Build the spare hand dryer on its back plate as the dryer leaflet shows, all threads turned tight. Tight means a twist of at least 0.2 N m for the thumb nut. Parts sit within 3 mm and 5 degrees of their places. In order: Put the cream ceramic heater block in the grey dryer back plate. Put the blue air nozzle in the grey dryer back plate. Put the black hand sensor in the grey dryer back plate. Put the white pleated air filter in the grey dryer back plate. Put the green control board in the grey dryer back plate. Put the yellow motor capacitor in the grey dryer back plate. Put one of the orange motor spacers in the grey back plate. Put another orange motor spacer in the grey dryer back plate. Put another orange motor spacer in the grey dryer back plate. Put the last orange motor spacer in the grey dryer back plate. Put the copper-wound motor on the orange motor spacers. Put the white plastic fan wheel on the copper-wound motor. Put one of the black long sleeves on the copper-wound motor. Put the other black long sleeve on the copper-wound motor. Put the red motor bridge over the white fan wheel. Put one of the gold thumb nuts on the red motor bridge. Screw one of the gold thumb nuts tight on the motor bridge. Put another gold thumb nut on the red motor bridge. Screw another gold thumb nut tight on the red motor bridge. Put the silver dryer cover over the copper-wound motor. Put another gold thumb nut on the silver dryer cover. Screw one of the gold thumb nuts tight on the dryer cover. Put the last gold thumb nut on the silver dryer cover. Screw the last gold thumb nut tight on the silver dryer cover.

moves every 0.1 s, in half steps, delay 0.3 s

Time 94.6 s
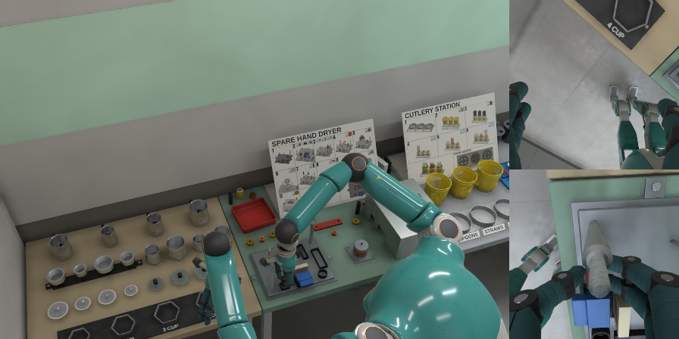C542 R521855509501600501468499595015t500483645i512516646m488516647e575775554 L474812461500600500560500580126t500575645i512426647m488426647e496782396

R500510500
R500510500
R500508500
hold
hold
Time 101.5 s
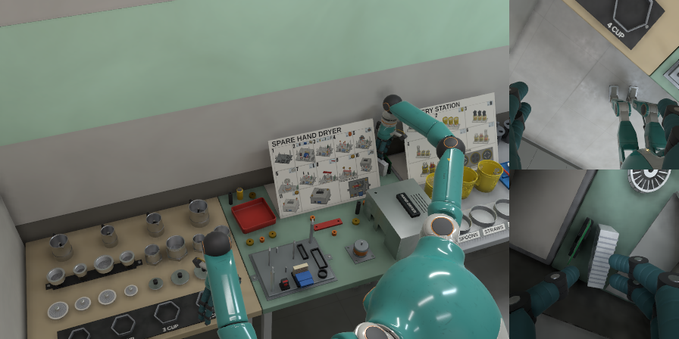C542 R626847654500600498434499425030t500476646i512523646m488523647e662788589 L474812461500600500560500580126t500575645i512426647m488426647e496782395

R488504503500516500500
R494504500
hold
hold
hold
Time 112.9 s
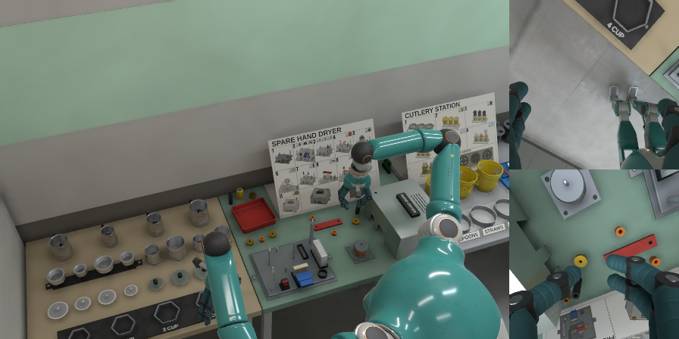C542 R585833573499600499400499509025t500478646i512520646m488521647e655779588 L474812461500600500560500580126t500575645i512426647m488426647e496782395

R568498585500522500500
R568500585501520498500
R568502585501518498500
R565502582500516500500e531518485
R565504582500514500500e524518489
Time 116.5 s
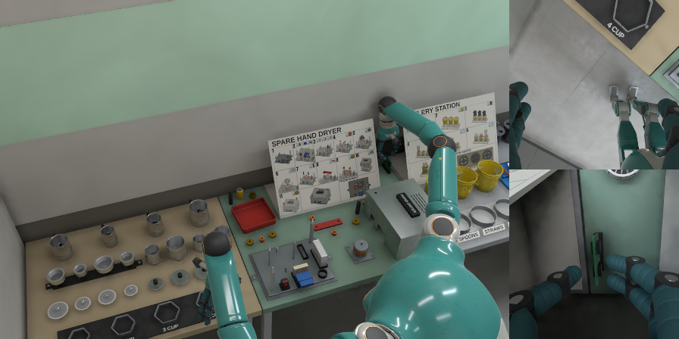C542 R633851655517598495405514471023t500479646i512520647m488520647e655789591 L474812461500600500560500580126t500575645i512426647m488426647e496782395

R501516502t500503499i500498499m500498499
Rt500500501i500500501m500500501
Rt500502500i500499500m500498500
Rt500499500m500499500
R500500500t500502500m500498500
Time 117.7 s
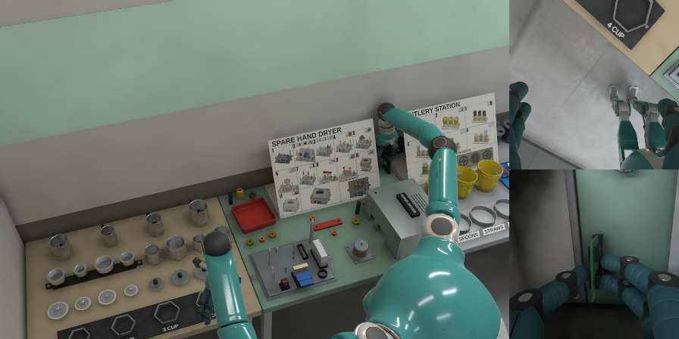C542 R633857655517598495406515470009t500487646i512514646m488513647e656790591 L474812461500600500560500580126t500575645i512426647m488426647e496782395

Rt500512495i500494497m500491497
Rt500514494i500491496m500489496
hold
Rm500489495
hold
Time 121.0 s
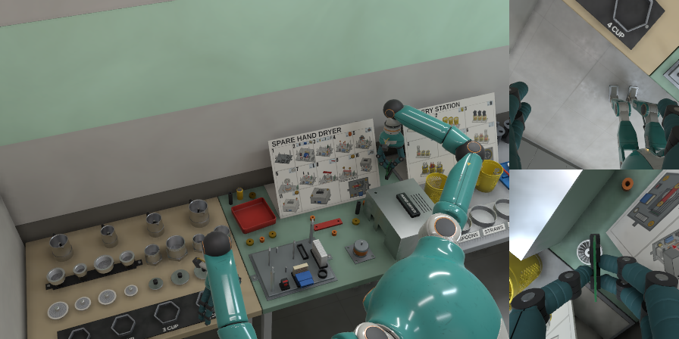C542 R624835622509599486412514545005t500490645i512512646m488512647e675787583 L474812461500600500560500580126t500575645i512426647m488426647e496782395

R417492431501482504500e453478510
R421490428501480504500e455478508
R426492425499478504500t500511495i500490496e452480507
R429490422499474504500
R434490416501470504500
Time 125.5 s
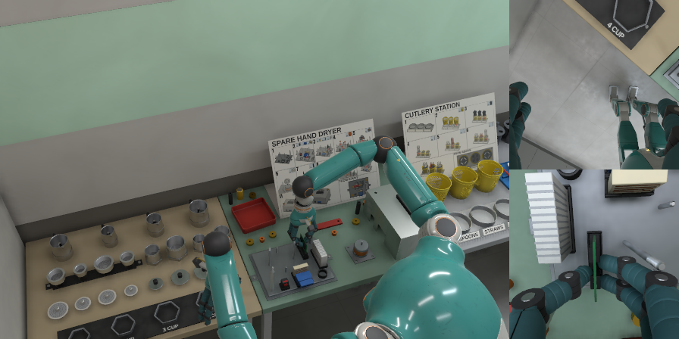C542 R538853547504599490406501467005t500490645i512512646m488512647e603781583 L474812461500600500560500580126t500575645i512426647m488426647e496781395

hold
hold
Ri500491496
Rt500505498i500496498m500494498
Rt500499500i500501500m500501500
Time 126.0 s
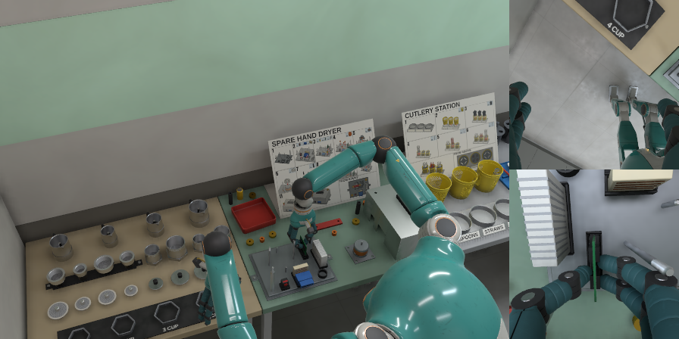C542 R538855547504599490406501467005t500489645i512512646m488512647e602781582 L474812461500600500560500580126t500575645i512426647m488426647e496782395

Rt500498500i500502500m500502500
Rt500497500i500503500m500503500
Rt500496500i500504500m500504500
Rt500491500i500508500m500508500
Rt500491500m500508500
Ri500505500
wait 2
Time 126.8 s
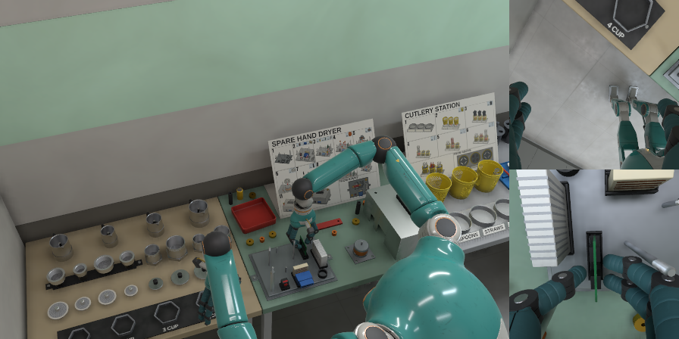C542 R538855547504599490406501467020t500482645i512518646m488518647e602781582 L474812461500600500560500580126t500575645i512426647m488426647e496782395

Rt500499500
hold
R500486500
R500464500
R502440499
R502420499
R502420499
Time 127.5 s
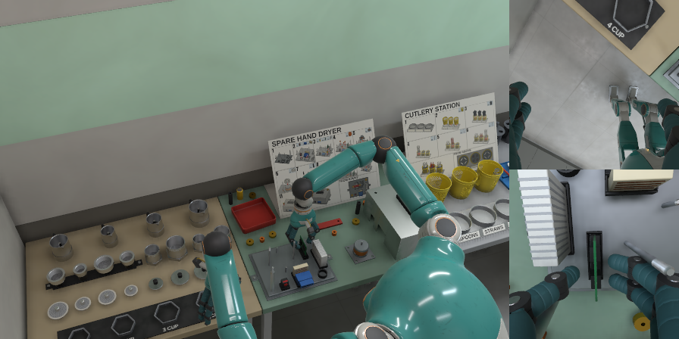C542 R538854547504599490406501467028t500477645i512522646m488523647e602780582 L474812461500600500560500580126t500575645i512426647m488426647e496782395

R500434500e508472490
R500458500e504478491
R500482500
hold
hold
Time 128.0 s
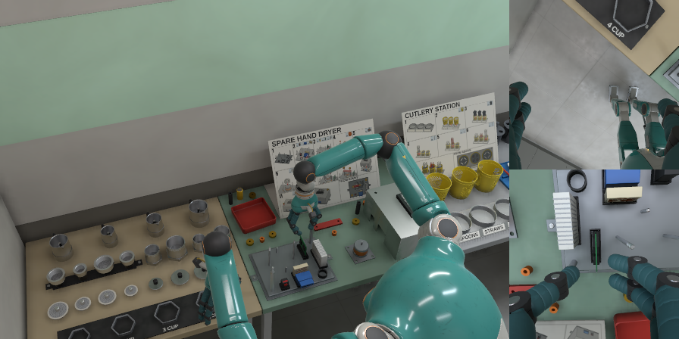C542 R538835547504599490406500467029t500476645i512522646m488523647e605773580 L474812461500600500560500580126t500575645i512426647m488426647e496782395

hold
B501502499
B505506497
B510511494
B514516490
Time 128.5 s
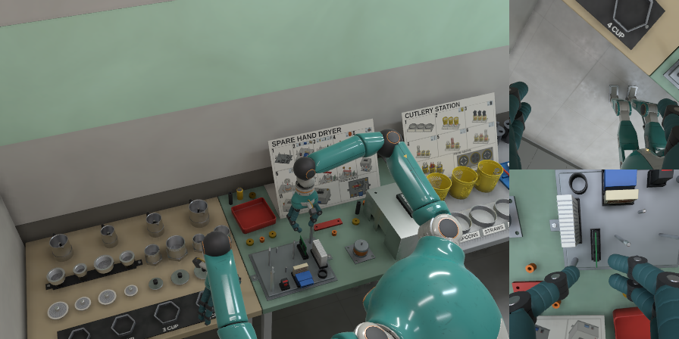C542 R538832547504599490405501467029t500476645i512522646m488523647e605772580 L474812461500600500560500580126t500575645i512426647m488426647e496781395

B518521488
B522526486
B526529484
B528532482
B529534481
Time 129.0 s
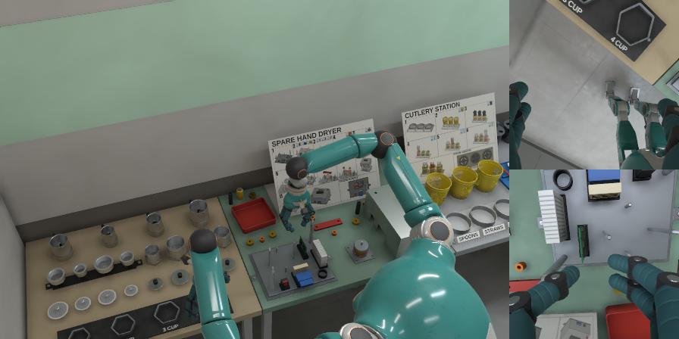C542 R532833547504599490405500470029t500476645i512522646m488523647e600772578 L465812463500600500562500579126t500575645i512426647m488426647e485781397

B530534480
B531534480
B530534481
B528533482
B526530483
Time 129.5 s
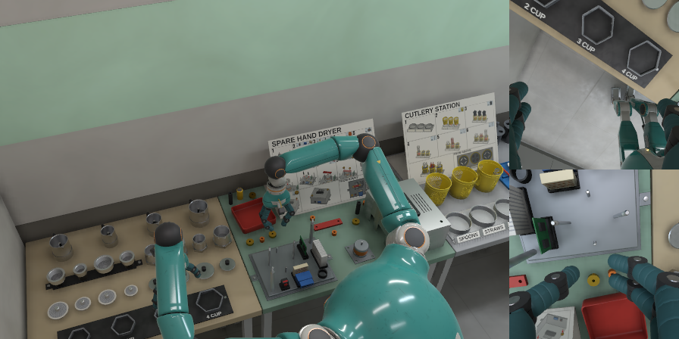C542 R514832548503599490403501477029t500476645i512522646m488523647e585772574 L441812470500600500568500574126t500575645i512426647m488426647e459781402

B523527484
B520523487
B516518490
B512514492
B507509495
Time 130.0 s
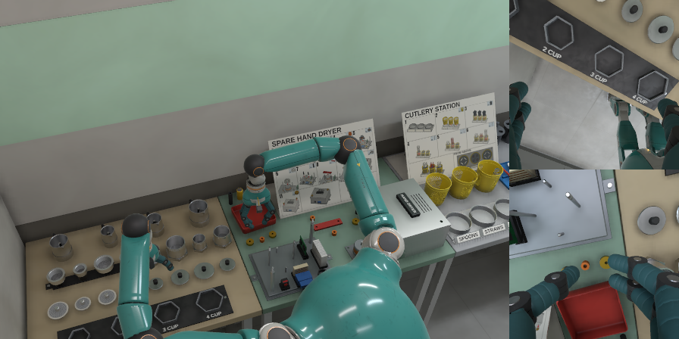C542 R498833551502599490401501484029t500476645i512522646m488523647e571772572 L420812477500600500572500569126t500575645i512426647m488426647e433781408

hold
hold
hold
hold
hold
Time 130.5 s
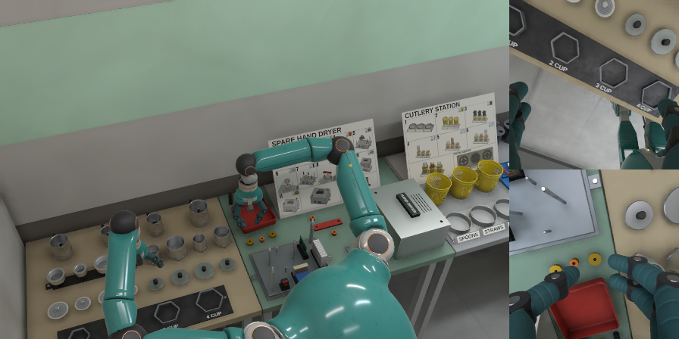C542 R493833552502599489401501486029t500476645i512522646m488523647e565772571 L413812480500600500574500567126t500575645i512426647m488426647e423781411

R497504528502508499500
R497506559504516501500
R495510582509524502500
R492512593515528500500
R491512589522528498500e495498497
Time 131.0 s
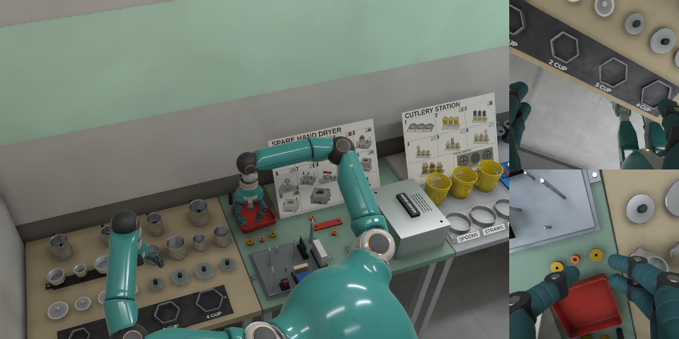C542 R493833556502600491401501490029t500476645i512522646m488523647e566772571 L414812479500600500574500567126t500575645i512426647m488426647e423781411

R490514577527524499500e488492493
R490514569531522498500
R488518572532522496500
R484524579529520494500
R481530584526518495500
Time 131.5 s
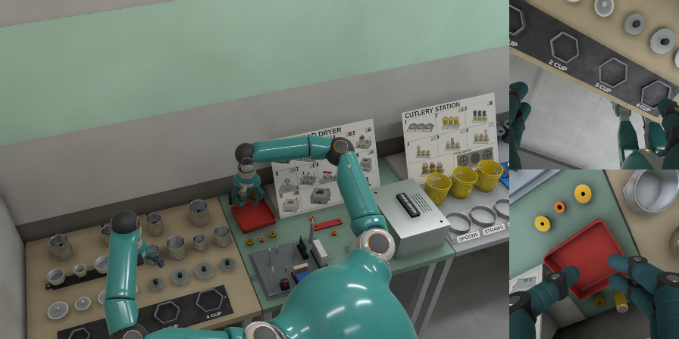C542 R491837580502600508401501514029t500476645i512522646m488523647e565774572 L414812480500600500574500568126t500575645i512426647m488426647e423781411

R479532582516512498500
R480534572508508498500
R481532561e465530495
R483528552e467526494
R486522541501500502500
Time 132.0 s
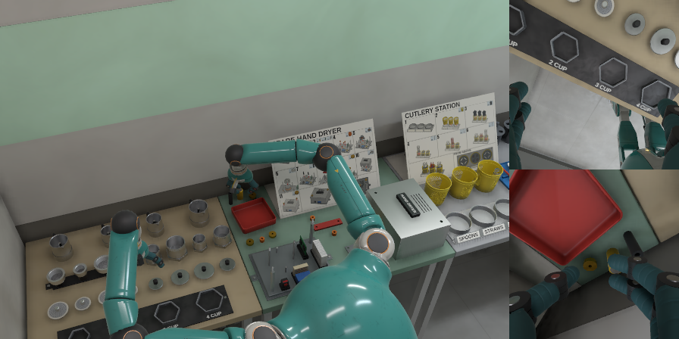C542 R487844602509595528405501530029t500476645i512522646m488523647e555778570 L414812480500600500574500567126t500575645i512426647m488426647e423781411

R490520532
R493512519
hold
hold
hold
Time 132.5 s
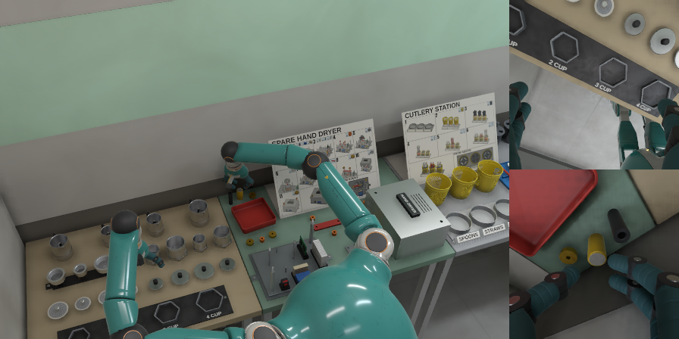C542 R484850614510595529405501531029t500476645i512522646m488523647e547786569 L414812480500600500574500567126t500575645i512426647m488426647e423782411

R503512503502500499500
R503526505
R503532503
R501528502
R500524500
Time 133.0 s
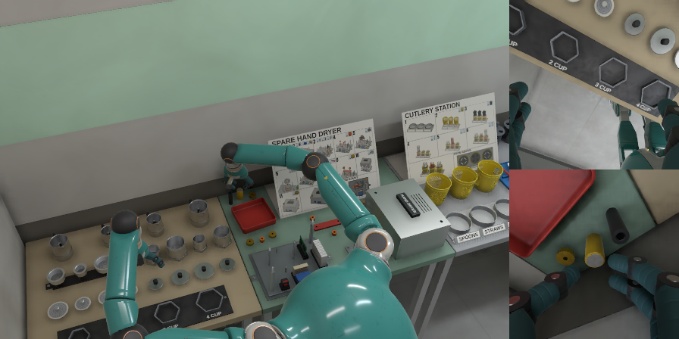C542 R484852614510595530405500531029t500476645i512522646m488523647e546787569 L414812480500600500574500567126t500575645i512426647m488426647e423781411

R500518500
hold
R500502500
hold
hold
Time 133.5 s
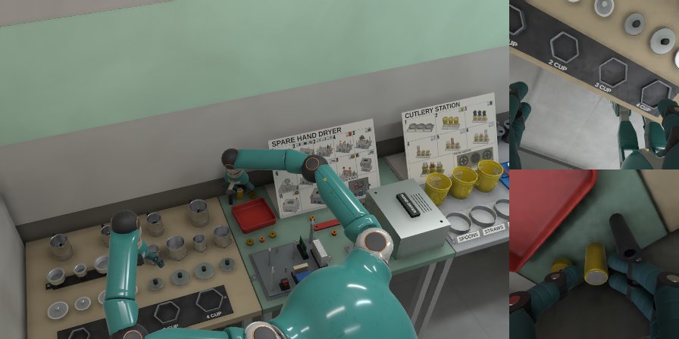C542 R484859615510595530405500531029t500476645i512522646m488523647e546791570 L414812480500600500574500567126t500575645i512426647m488426647e423782411

Rt500505500i500495500m500494500
hold
Rt500505500m500494500
Rt500505500i500495500m500494499
Rt500505500i500495500m500494499
Rt500501500i500499500m500498500
Rt500506497i500497498m500495498
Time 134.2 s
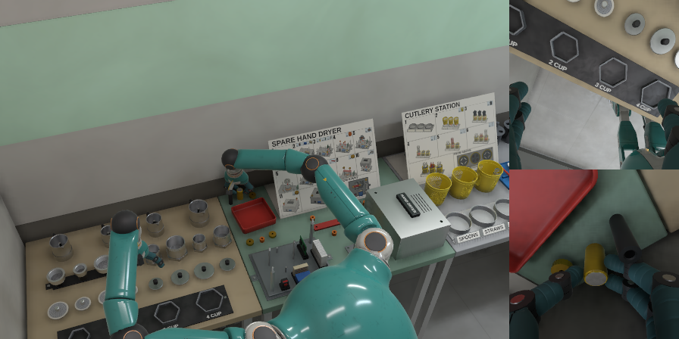C542 R484859615510595530405500531019t500481645i512518646m488517647e546791570 L414812480500600500574500567126t500575645i512426647m488426647e423782411

Rt500511495i500493497m500492497
Rt500513494i500491496m500490496
Ri500491497m500490496
Ri500490497m500489496
hold
hold
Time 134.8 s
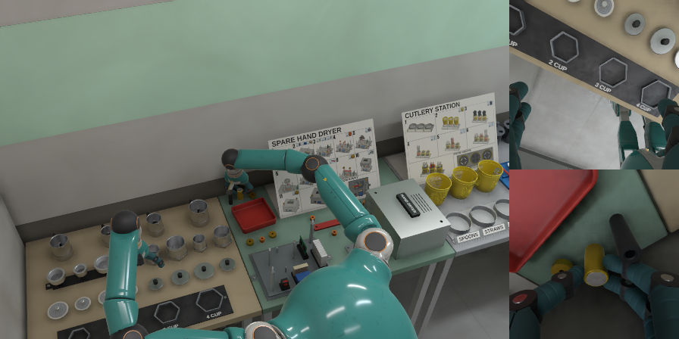C542 R484859615510595530405500531015t500483645i512516646m488515647e546791570 L414812480500600500574500567126t500575645i512426647m488426647e423782411

R502486499
R503470497
R509456494
R513450488500498500500e520464499 Le500500500
R517446473500496500500e535454499
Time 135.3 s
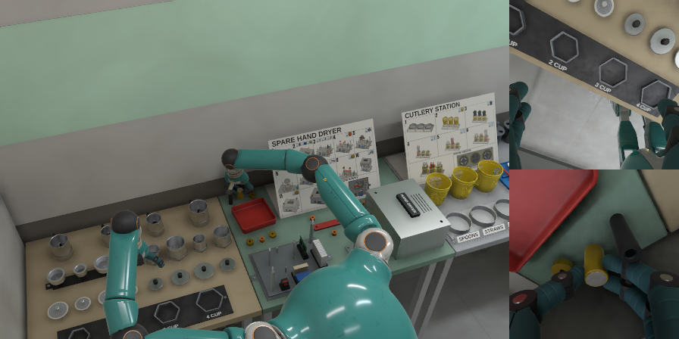C542 R484858615510595530405500531015t500484645i512516646m488515647e547790570 L414812480500600500574500567126t500575645i512426647m488426647e423782411

R523444454501496502500e546450502
R528452433499492502500
R531464415498490501500
R532474404498488501500
R530478403499486502500e543466497
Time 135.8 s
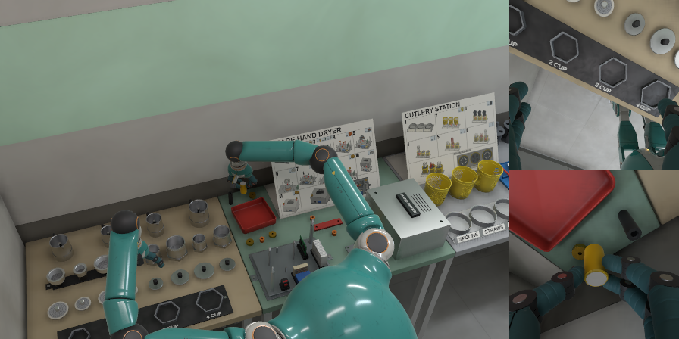C542 R488844609508595531404499529015t500484645i512516646m488515647e554780571 L414812480500600500574500567126t500575645i512426647m488426647e423781411

R529480401499486502500e538468494
R530482403498488501500e529472492
R530480403498488501500e523476492
R530480403498488501500e518476489
R530480403498488499500e511474487
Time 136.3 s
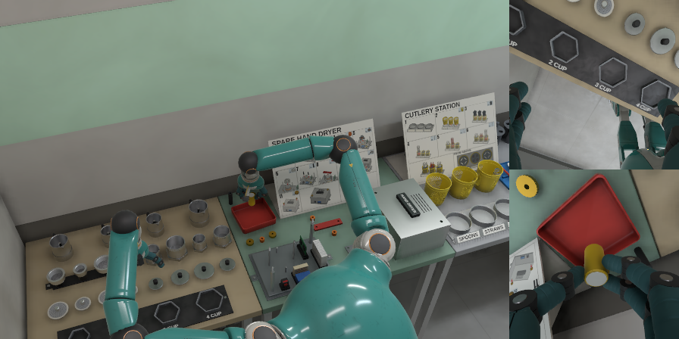C542 R496837583502595530401497517015t500484645i512516646m488515647e568770571 L414812480500600500574500567126t500575645i512426647m488426647e423781411

R529478405498488499500e506472484
R528474403498490501500
R527474406498490501500
R523478423498492499500
R518484443498496499500
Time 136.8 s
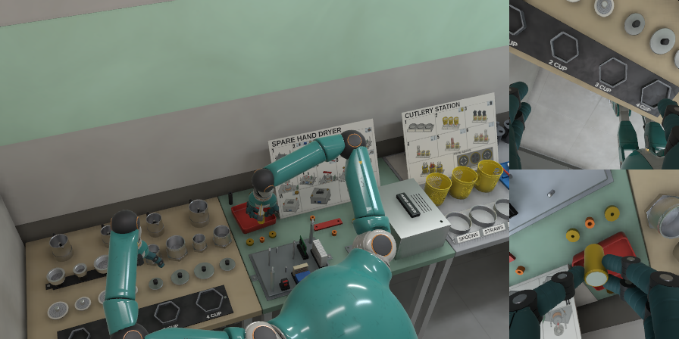C542 R504831556498596530400496505015t500484645i512516646m488515647e573762567 L414812480500600500574500568126t500575645i512426647m488426647e423781411

R508492469
R502496491
R500500500
hold
B499499500
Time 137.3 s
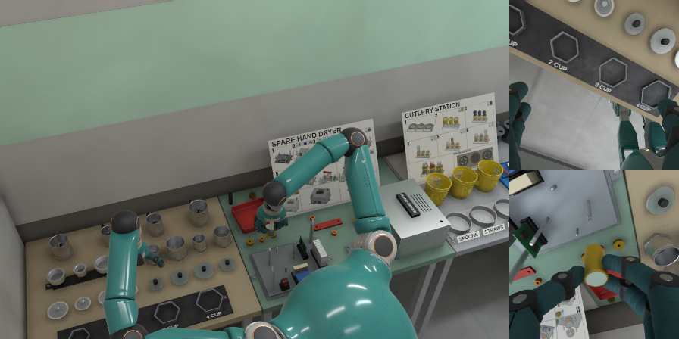C542 R509826538496596529400496500015t500484645i512516646m488515647e571757563 L414812480500600500574500567126t500575645i512426647m488426647e423781411

B492496498
R502500499500498500500 B480491493
B466485489
B455481486
B449479484
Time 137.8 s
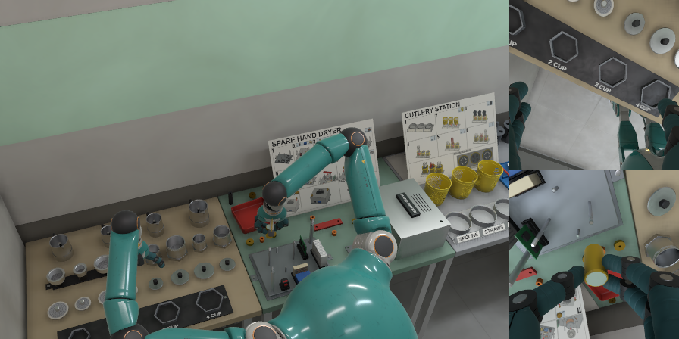C542 R510826537497596528400497500015t500484645i512516646m488515647e573757563 L415812480500600500574500567126t500575645i512426647m488426647e425781411

R502498499 B449478484
B454480485
B463484488
B474489491
B488495496
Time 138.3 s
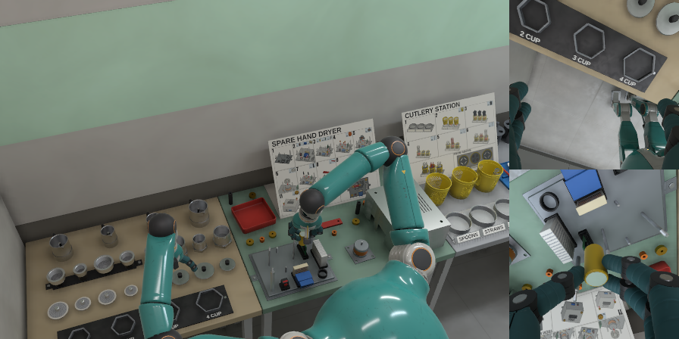C542 R539825528498596528400496504015t500484645i512516646m488515647e603757551 L441812476500600500577500563126t500575645i512426647m488426647e446781407

hold
hold
hold
hold
Rt500511496i500490496
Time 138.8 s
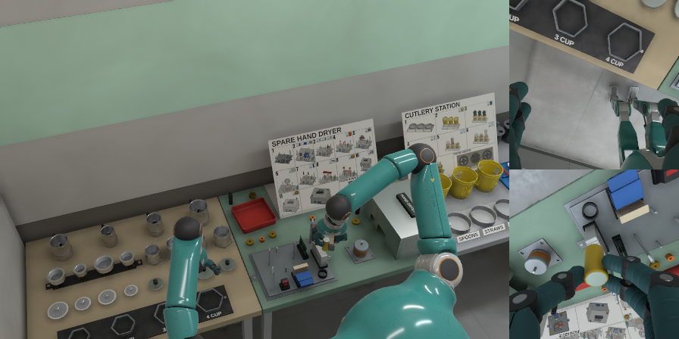C542 R554825523498596528400496507015t500484645i512516646m488515647e618757544 L454812473500600500579500561126t500575645i512426647m488426647e457781404

hold
hold
R502522493
R504544484498500501500
R504560482496500499500
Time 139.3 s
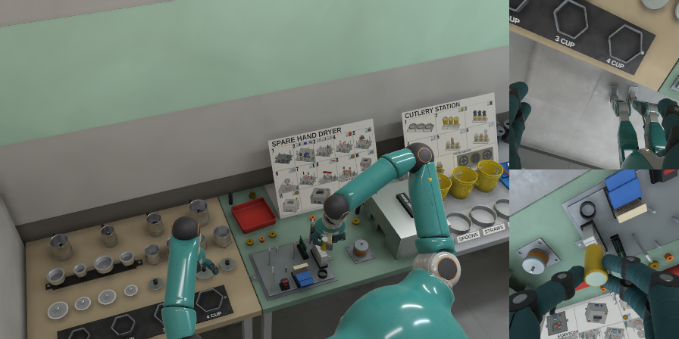C542 R553825524498596528400496507015t500483645i512516646m488515647e617757544 L454812474500600500579500561126t500575645i512426647m488426647e457781405

R502568485
R502568491498500501500
R501560496e482518509
R500544500
R500528500
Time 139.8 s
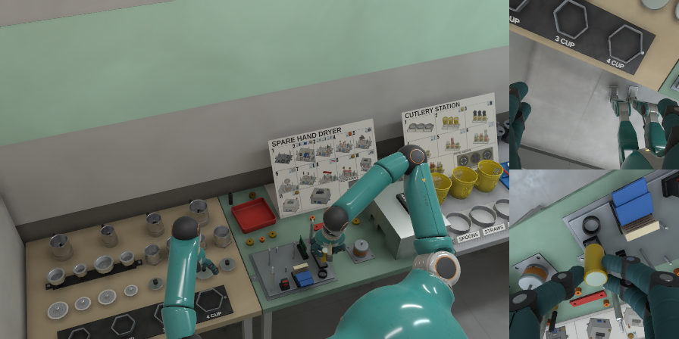C542 R554838520499596527400497507015t500483645i512516646m488515647e613761546 L454812474500600500579500561126t500575645i512426647m488426647e457781405

R500514500
hold
hold
hold
R500502500
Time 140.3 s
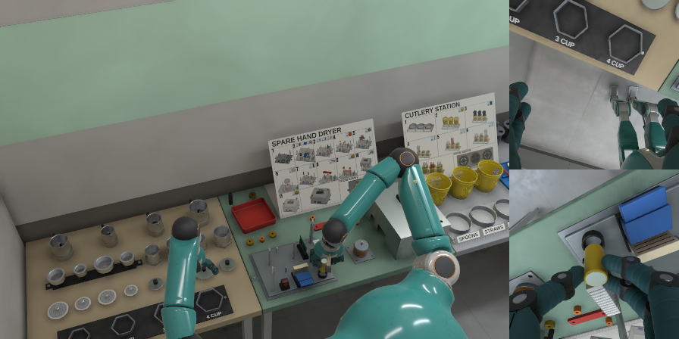C542 R554849520499597526400497507015t500483645i512516646m488515647e609765548 L454812474500600500579500561126t500575645i512426647m488426647e457781405

R500506500
R500510500
R500512500502500499500
R500512500
R500510500
R499510498499500498500
R499512498
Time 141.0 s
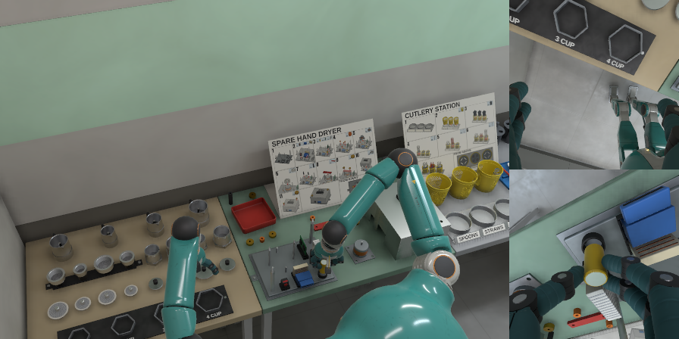C542 R554851520499596527400497507015t500483645i512516646m488515647e608766548 L454812474500600500579500561126t500575645i512426647m488426647e457781405

R498512501
R498512501
R500510500
R500510500
R500508500
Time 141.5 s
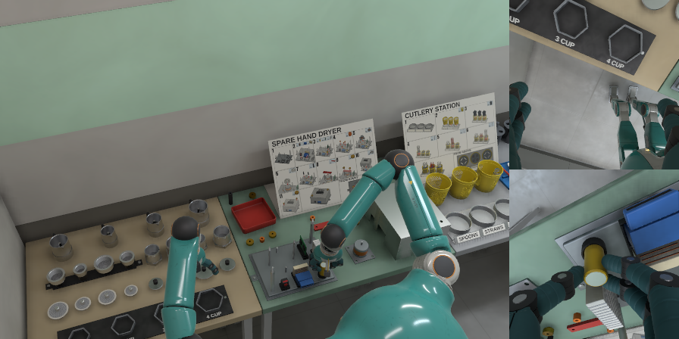C542 R554854520500596527400498507015t500483645i512516646m488515647e606768549 L454812474500600500579500561126t500575645i512426647m488426647e457781405

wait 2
Rt500509497i500492497m500493497
Rt500503499i500497499m500497499
Rt500499500i500501500m500501500
Rt500498500i500502500m500502500
Rt500497500i500503500m500503500
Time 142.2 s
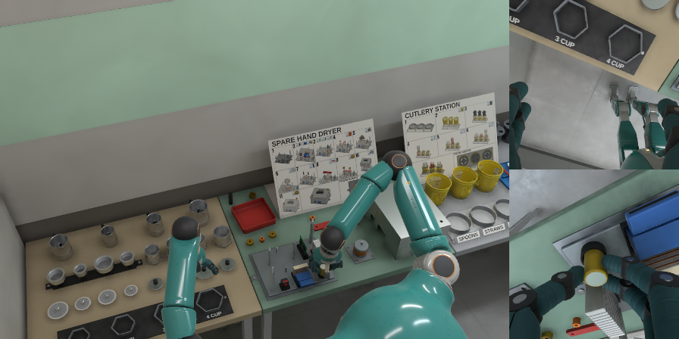C542 R554856520500596527400498507015t500483645i512516646m488515646e605769549 L454812474500600500579500561126t500575645i512426647m488426647e457781405

hold
Ri500502500m500502500
Rm500503500
Ri500501500m500502500
hold
R500496500t500499500i500501500
R501472502
R503446510498498501500
R515448541494490500500e575488509
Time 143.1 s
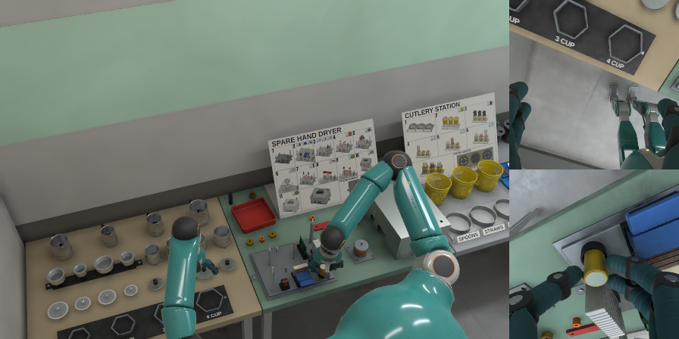C542 R554856520500596527400498507024t500479645i512520646m488520647e605769549 L454812474500600500579500561126t500575645i512426647m488426647e457781405

R527468578487482499500e605510522
R533488599485478498500
R534502605485478498500
R534512603487478497500
R532516603486478495500
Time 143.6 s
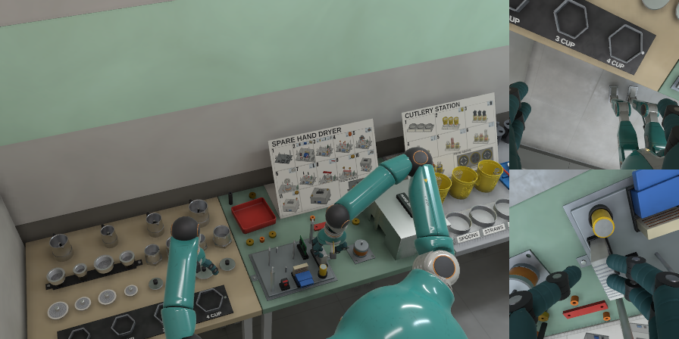C542 R558845531497598520400498498025t500478645i512521646m488520647e620767551 L454812474500600501579500561126t500575645i512426647m488426647e457781405

R531526601486478495500
R529536594486480495500e526528505
R523546570489482497500e510522506
R511548543493484498500
R505530519
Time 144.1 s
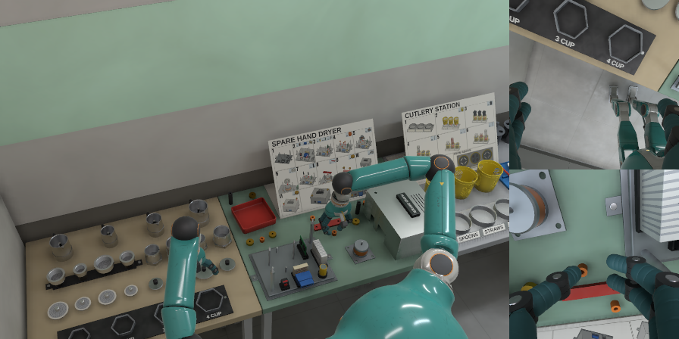C542 R567851559498600505402499478025t500478645i512521646m488520647e641778555 L454812474500600500579500561126t500575645i512426647m488426647e457781404

R502510506499498498500
R500500500
hold
hold
hold
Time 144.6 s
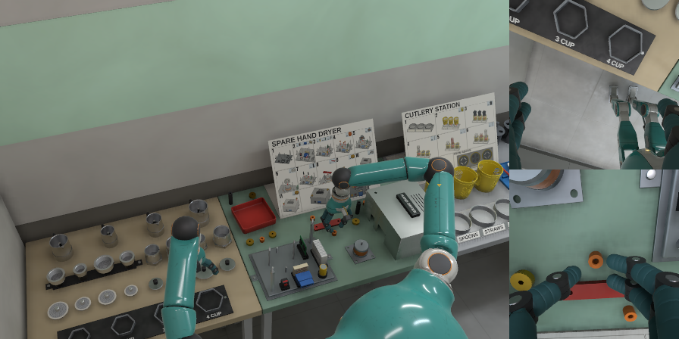C542 R570859568500600500405500469025t500478645i512521646m488520647e642783556 L454812474500600500579500561126t500575645i512426647m488426647e457781405

hold
R498500499
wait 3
R502518499t500502500i500499500m500498500
R502534501t500506498i500496499m500495498
R502534501t500502500i500499500m500498500
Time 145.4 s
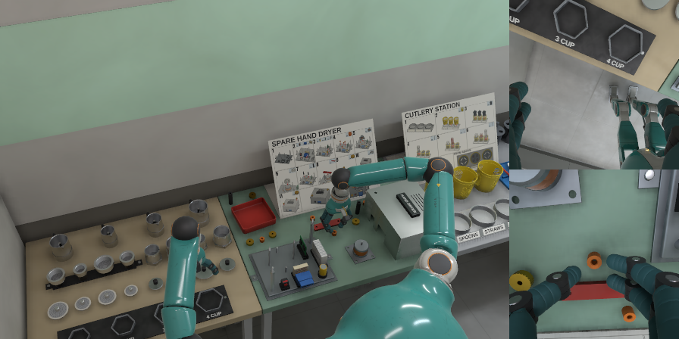C542 R570859567500600500405500470025t500478645i512521646m488520647e641782556 L454812474500600500579500561126t500575645i512426647m488426647e457781405

R500524500t500506499i500495499m500495499
R500514500t500500501i500499500m500500501
R500504500t500498501i500501501m500502501
Ri500502501
Rm500502500
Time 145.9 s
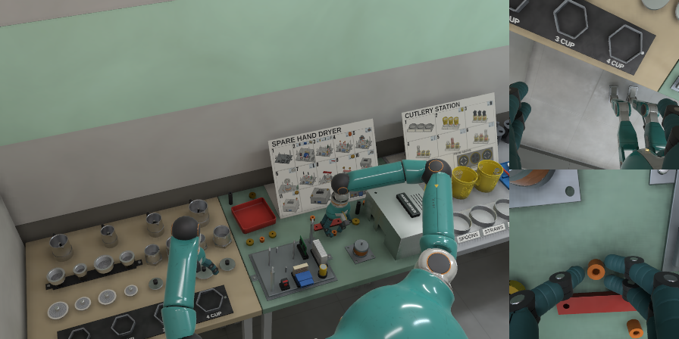C542 R570865567500600500405500470018t500482645i512518646m488517646e641785557 L454812474500600500579500561126t500575645i512426647m488426647e457781405

Rt500504500i500496500m500495500
Rt500505500i500495500
Rt500505500i500495500m500495500
Rt500505500i500495500m500494500
Rt500505500i500495500m500494500
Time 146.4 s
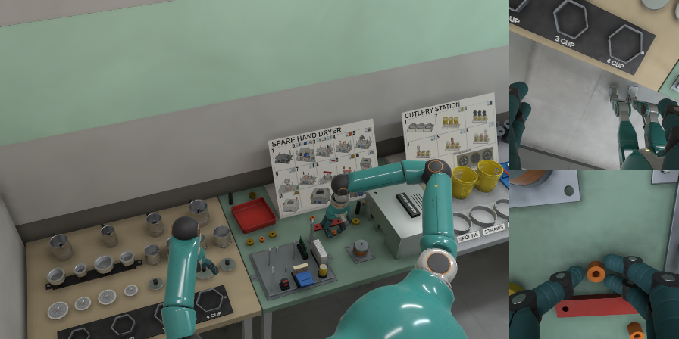C542 R570866567500600500405500469016t500483646i512517647m488516647e641785557 L454812474500600500579500561126t500575645i512426647m488426647e457781405

Rt500500499i500494500m500499500
Rt500504498i500497498m500497498
Rt500508496i500496497m500495497
Rt500510496i500496497m500494497
Rt500507497i500496498m500495498
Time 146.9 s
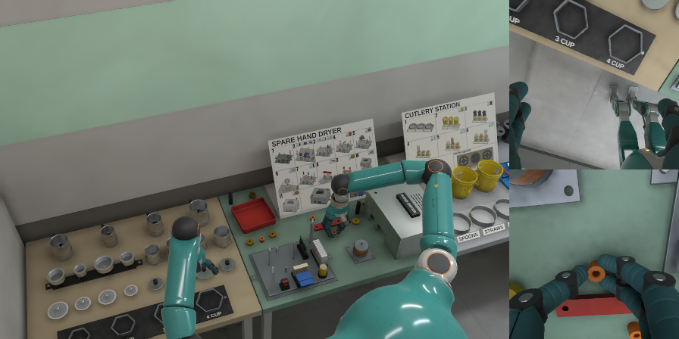C542 R570866567500600500405500469009t500486646i512511648m488512647e641785557 L454812474500600500579500561126t500575645i512426647m488426647e457781405

Rt500506498
hold
hold
R499472498500498500500
R498442492500496500500t500507497
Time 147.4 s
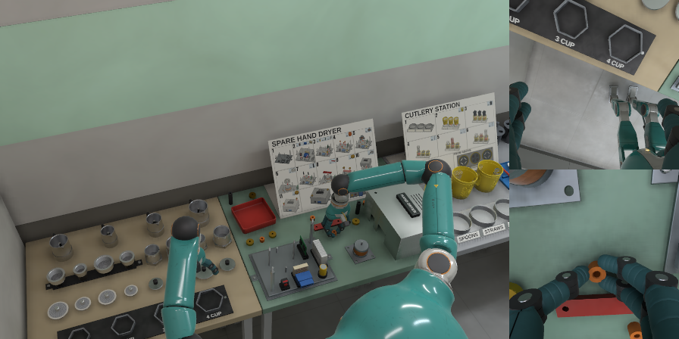C542 R570866567500600500405500470007t500487645i512512646m488511647e641785557 L454812474500600500579500561126t500575645i512426647m488426647e457781405

R490422480500494500500m500494498e501470489
R483418461500494500500i500495498e493462488
R473436439499494498500
R462460421499494498500t500507497
R454482415500494500500t500508497i500494498
